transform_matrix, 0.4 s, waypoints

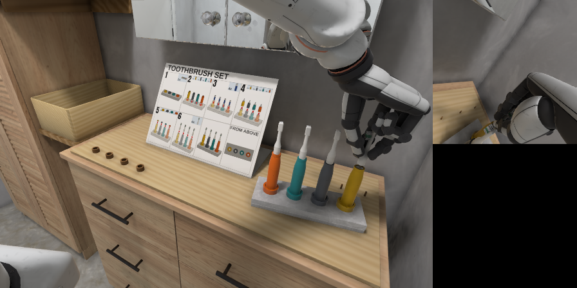R 396 -660 202, 3 -12 -99, 24 -96 12, 0, tips 22 56 175, 34 70 178, 9 78 179, -15 61 80, -31 59 73. Camera -77 -392 455, 87 9 -49, 11 -99 2
matrix: 0.971 0.236 0.029 0.396 0.238 -0.964 -0.115 -0.660 0.001 0.119 -0.993 0.202; gripper: 0.000; thumb: 0.022 0.056 0.175; index: 0.034 0.070 0.178; middle: 0.009 0.078 0.179; ring: -0.015 0.061 0.080; little: -0.031 0.059 0.073

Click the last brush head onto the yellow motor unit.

matrix: 0.971 0.236 0.029 0.395 0.238 -0.964 -0.115 -0.659 0.001 0.119 -0.993 0.192; thumb: 0.022 0.064 0.173; index: 0.032 0.066 0.177; middle: 0.009 0.072 0.177; ring: -0.015 0.062 0.080
